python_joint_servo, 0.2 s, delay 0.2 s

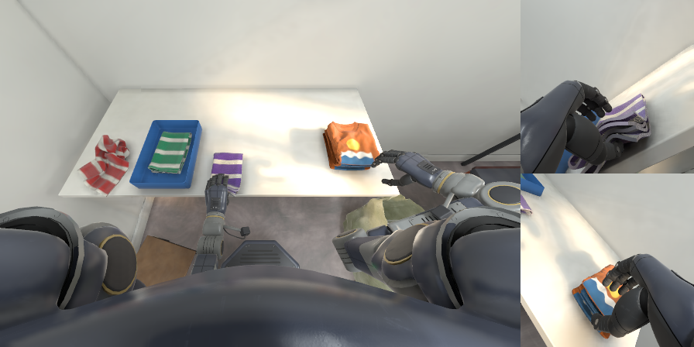R joints 47 17 22 106 60 -115 -67, 359 -388 177, 32 19 -93, 81 46 37, 44, tips 15 17 125, 21 76 125, 4 76 126, -13 77 122, -28 79 109. L joints 20 -43 -17 100 -14 25 1, 373 132 45, 74 0 -68, -68 0 -74, 46, tips 15 -16 124, 21 -77 125, 4 -77 126, -13 -78 122, -28 -79 109. Torso joints 624. Base. Head 0 62. Camera 96 -1 666, 47 0 -88, 0 -100 0
right.servo_j([0.820, 0.305, 0.385, 1.847, 1.046, -2.009, -1.161])
right.gripper.move(0.044)
right.move_thumb(0.015, 0.017, 0.125)
right.move_index(0.021, 0.076, 0.125)
right.move_middle(0.004, 0.076, 0.126)
right.move_ring(-0.013, 0.077, 0.122)
right.move_little(-0.028, 0.079, 0.109)
left.servo_j([0.352, -0.743, -0.301, 1.753, -0.245, 0.428, 0.013])
left.gripper.move(0.046)
left.move_thumb(0.015, -0.016, 0.124)
left.move_index(0.021, -0.077, 0.125)
left.move_middle(0.004, -0.077, 0.126)
left.move_ring(-0.013, -0.078, 0.122)
left.move_little(-0.028, -0.079, 0.109)
torso.move(0.624)
base.move(0.000, 0.000, 0.000)
head.move(-0.001, 1.081)

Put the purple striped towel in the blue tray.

left.servo_j([0.353, -0.746, -0.300, 1.751, -0.247, 0.425, 0.010])
left.move_thumb(0.015, -0.017, 0.125)
left.move_little(-0.028, -0.080, 0.109)
